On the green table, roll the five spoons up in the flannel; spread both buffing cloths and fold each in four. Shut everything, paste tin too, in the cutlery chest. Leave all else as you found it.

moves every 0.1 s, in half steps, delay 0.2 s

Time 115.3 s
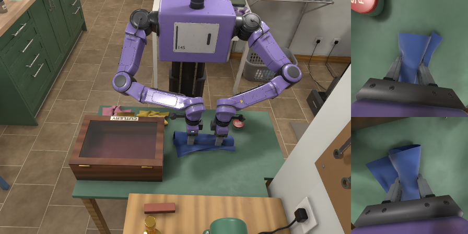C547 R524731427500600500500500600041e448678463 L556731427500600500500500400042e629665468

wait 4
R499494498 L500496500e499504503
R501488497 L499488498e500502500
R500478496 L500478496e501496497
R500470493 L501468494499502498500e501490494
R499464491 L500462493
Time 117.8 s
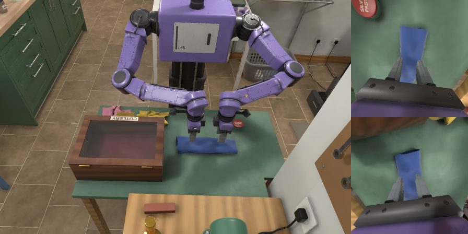C547 R524715419500600500500500600033e450670457 L556715419501600500499500400035e627658463

L500500500500500500497
hold
hold
R503500501500500500505 L507498500500500504503
R507500500500500500517 L516496499500500507511
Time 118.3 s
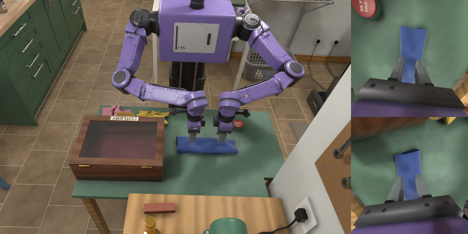C547 R524715419500600500500500600033e450670457 L556715419501600500499500400031e627658463

R513500499 L529494498500500514500
R519500500500500500514 L541492498500500519508
R522500500 L549492495499500524500
R524500501498500501514 L553494494500500526508e556504554
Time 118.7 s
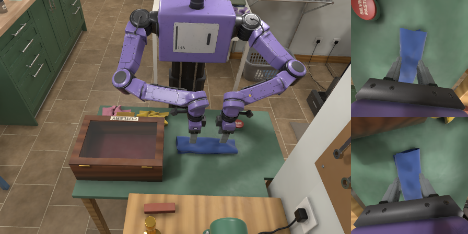C547 R526715419500600501500499600064e451670457 L560714418495600500499500400050e632658466

R523500499 L553496494501500528500e554506558
R523502499498500501505 L554496496501500528506
R524502501 L554498496501500528500
R526504500500500500504 L554502496499498529505
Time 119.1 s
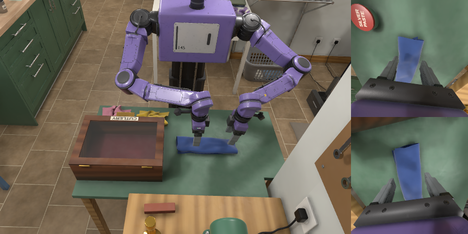C547 R529715419500600500500500600083e455669456 L568713418480598500499500400064e640658475

R526506500e526506500 L556506495499498529500
R528508499500500500504 L556512495499500529506
R528510499 L556516495499500529500
R528510499499500498503 L553520494499500529506
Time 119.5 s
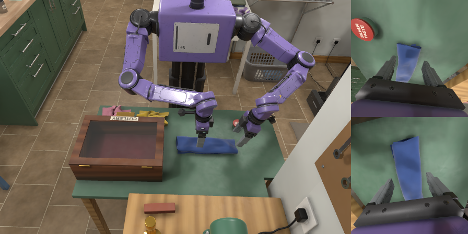C547 R533716419499600500500500600091e459670455 L577714417465594500500500400075e647657484

R523512499 L549524495499500529500
R519514500 L546524494499500529508
R514516500500500500500 L539524494500500531500
R512518500 L532522494500500531505e504516521
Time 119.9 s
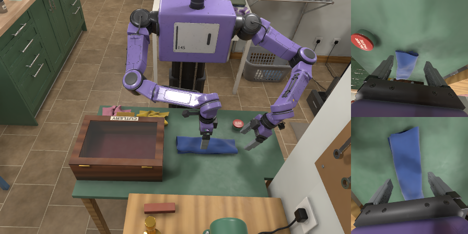C547 R537718418500600500500500600094e462670456 L585718416451587500499500400089e650657490

R509516499 L523520495500498526500
R504514500 L517518496501498521500
R503508501
L503506498500500507500
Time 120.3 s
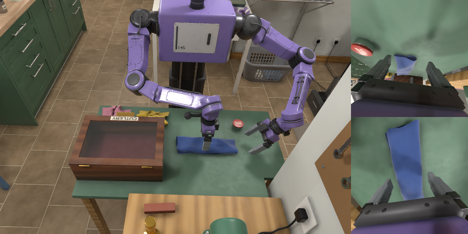C547 R539720418500600500500500600094e464671456 L589721416438579500500500400094e651659493

hold
hold
hold
hold
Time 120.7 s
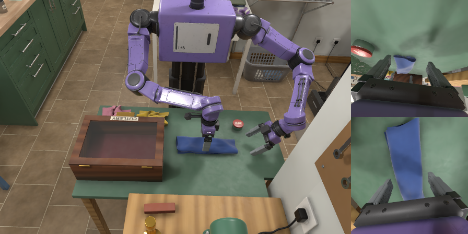C547 R539721419500600500500500600094e464671456 L590722415436576500500500400094e651660493

R503504498
R506508498e510508505
R510516496
R512522497
R510530496
R506534498
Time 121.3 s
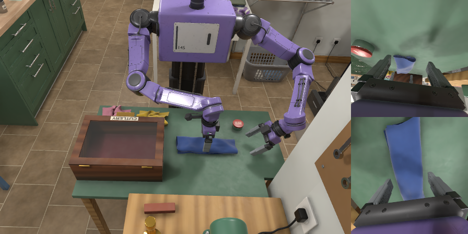C547 R540722418500600500500500600094e466672457 L590722415436577500500500400094e651660493

R503534501
R501530502e504516510
R500524500
R500520500
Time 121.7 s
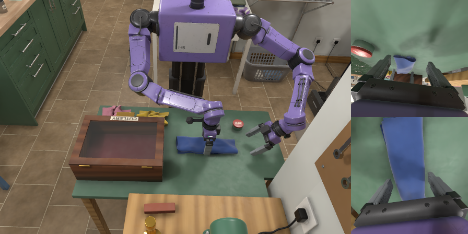C547 R541728418500600500500500600094e467673458 L590722415436577500500500400094e651660493

hold
hold
R500502500
hold
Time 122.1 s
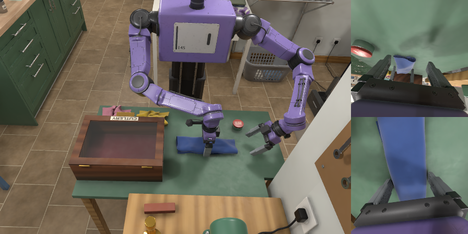C547 R541731418500600500500500600094e468675458 L590722415436577500500500400094e651660493

hold
R500500500500500500495
hold
hold
hold
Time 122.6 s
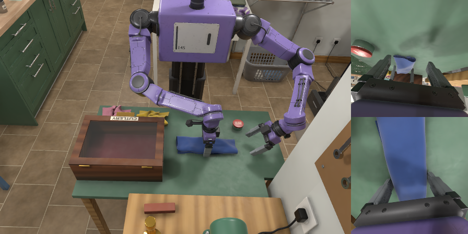C547 R541731418500600500500500600089e468675458 L590722415436577500500500400094e651660493

R500500500500500500495
hold
R500500500500500500497
hold
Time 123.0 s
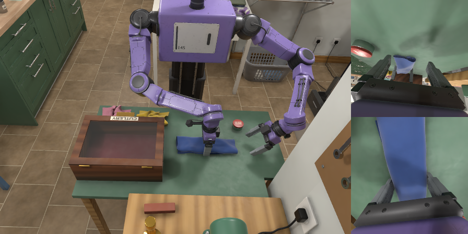C547 R542731418500600500500500600084e468675458 L590722415436577500500500400094e651660493

hold
hold
R498500501500500500495
hold
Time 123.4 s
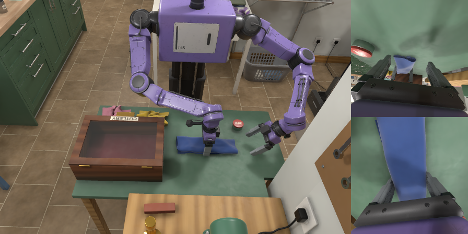C547 R542731418500600500500500600081e468675458 L590722415436577500500500400094e651660493

hold
R500500500
R500500500500500500495
hold
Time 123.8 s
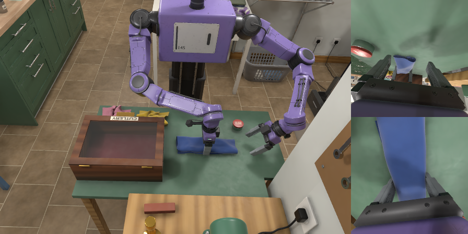C547 R541731418500600500500500600076e468675458 L590722415436577500500500400094e651660493

R500498500500500500497
hold
R500498500500500500495
R500500500
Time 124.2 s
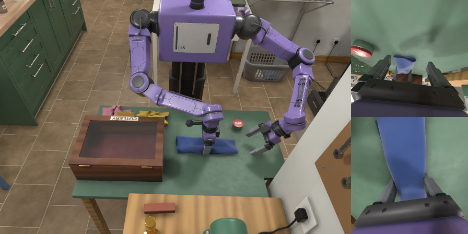C547 R541731418500600500500500600068e468675458 L590722415436577500500500400094e651660493

hold
hold
R500500500500500500495
hold
hold
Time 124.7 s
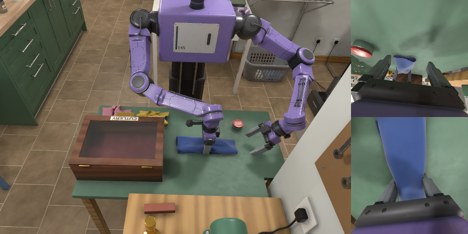C547 R541731418500600500500500600058e468675458 L590722415436577500500500400094e651660493

hold
R500500500500500500495
hold
R500500500500500500497
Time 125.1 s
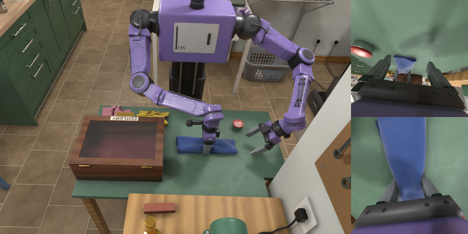C547 R542731418500600500500500600053e468675458 L590722415436577500500500400094e651660493

hold
R498500501500500500495
hold
hold
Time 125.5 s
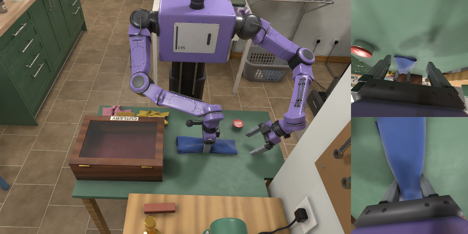C547 R542731418500600500500500600045e468675458 L590722415436577500500500400094e651660493

hold
R500500500500500500495
hold
hold
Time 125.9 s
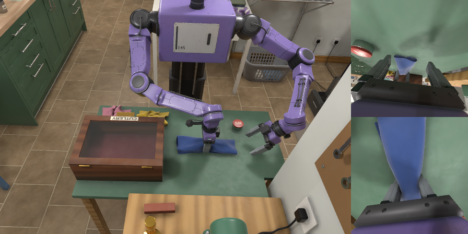C547 R541731418500600500500500600040e468675458 L590722415436577500500500400094e651660493

hold
R500498500500500500495
hold
R500500500500500500497
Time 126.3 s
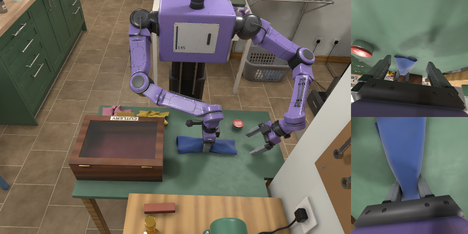C547 R541731418500600500500500600035e468675458 L590722415436577500500500400094e651660493

hold
R500500500500500500495
hold
R500500500500500500495
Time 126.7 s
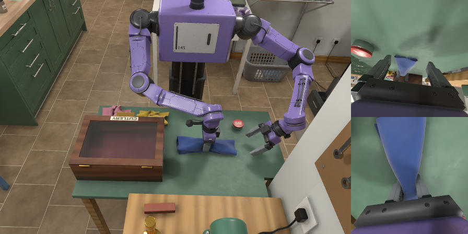C547 R542731418500600500500500600027e468675458 L590722415436577500500500400094e651660493

hold
R498500501499500498497
hold
hold
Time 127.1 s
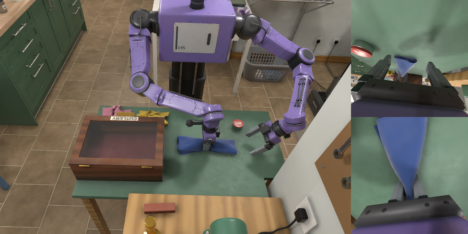C547 R542731418500600500500500600020e468675458 L590722415436577500500500400094e651660493

R500500500
hold
R500500500500502500495
hold
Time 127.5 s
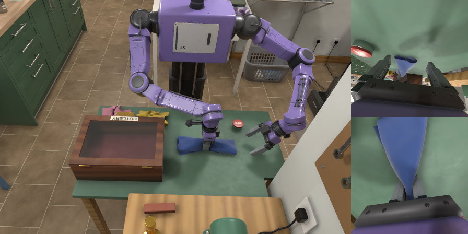C547 R541731418500600500500500600020e468675458 L590722415436577500500500400094e651660493

R500502500501500502495
R500500500
hold
R500500500500500500500
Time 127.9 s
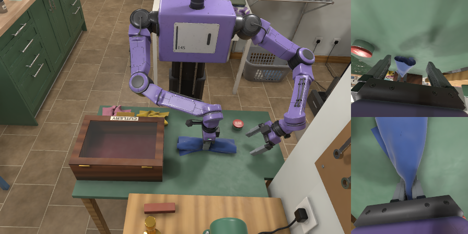C547 R541731418500600500501500600017e468675458 L590722415436577500500500400094e651660493

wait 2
R500496500
R500490500
R499480498
R499472498e496494498
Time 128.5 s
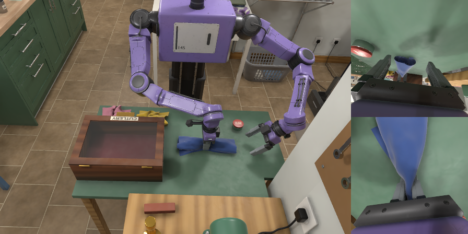C547 R542730418500600500500500600017e468674458 L590722415436577500500500400094e651660493

R499468498
R499466498
R500464496
R501462494
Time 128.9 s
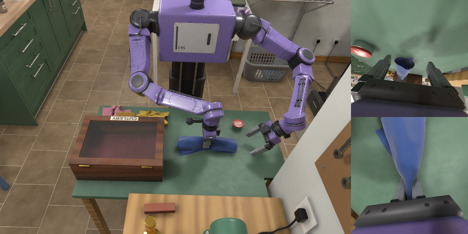C547 R541726417500600500500500600017e467673457 L590722415436577500500500400094e651660493

R500462493
R500464493e500490496
R500466493e501490494
R500470493
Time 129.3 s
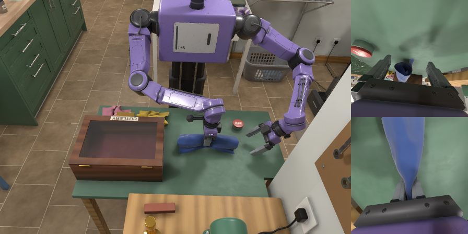C547 R541721416500600500500500600017e467670456 L590722415436577500500500400094e651660493

R500476493
R498482494
R500488496
R499492498
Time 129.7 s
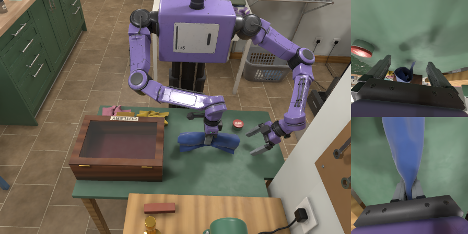C547 R541717415500600500500500600017e468669455 L590722415436577500500500400094e651660493

hold
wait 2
R499498510503500498500
R498498520509500499500
R496498531516500499500
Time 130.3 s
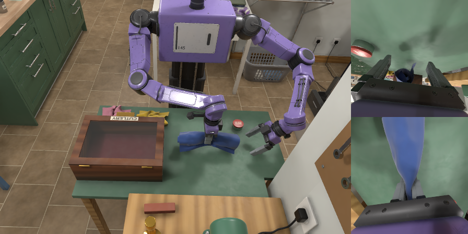C547 R541716415500600500500500600017e468668455 L590722415436577500500500400094e651660493

R494498539522500500500e497502502
R494500539526500500500
R495500537528500499505
R495502529531500500505
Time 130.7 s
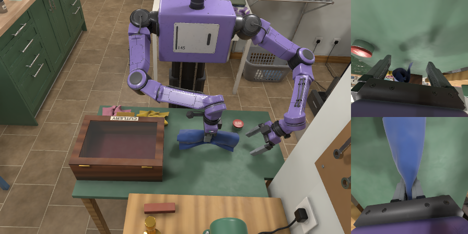C547 R541716420500600508500492600015e467669455 L590722415436577500500500400094e651660493

R497502521531500500500
R499504513529500501500
R499506506526500500500
R498512494521500499500e529498501
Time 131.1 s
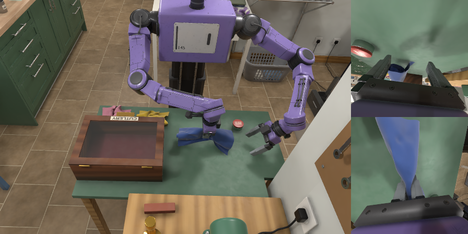C547 R540716424501597524500476597014e469668454 L590722415436577500500500400094e651660493

R499516484516500499500e535500504
R499516472
R501514468
R501508464497500499500
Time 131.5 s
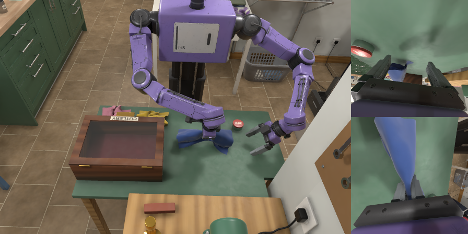C547 R540719423501593536500464593014e474667455 L590722415436577500500500400094e651660493

R500506462
R499506461493500500500
R499506461493500500500
R499508461488500500500
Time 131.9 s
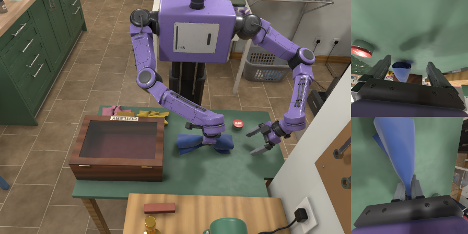C547 R540720417501593536500464593014e478665454 L590722415436577500500500400094e651660493

R499508461483500499500
R498510463481500500500e504502502
R498510468481500500500
R500508474486500500500
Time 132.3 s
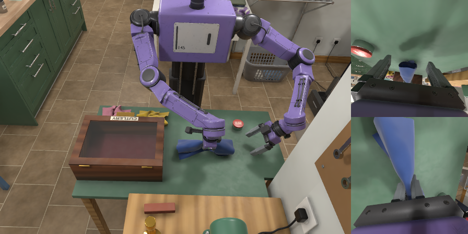C547 R540722411501595530500470595014e480663454 L590722415436577500500500400094e651660493

R500506478488500500500
R501502487493500500500
hold
hold
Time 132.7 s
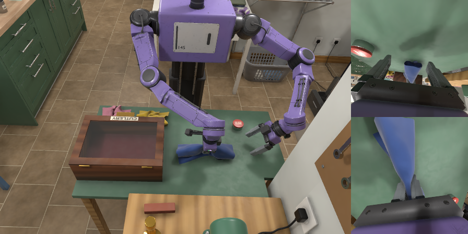C547 R540724407501598522500478598014e481664455 L590722415436577500500500400094e650659493

hold
hold
hold
hold
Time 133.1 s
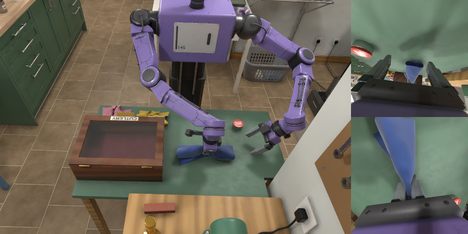C547 R540724406501598521500479598014e481664454 L590722415436577500500500400094e650659493

hold
hold
hold
hold
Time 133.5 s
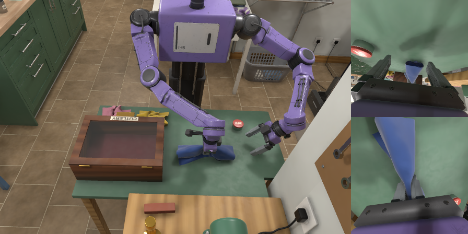C547 R540724406501598521500479598014e481664454 L590722415436577500500500400094e650659493

hold
hold
hold
hold
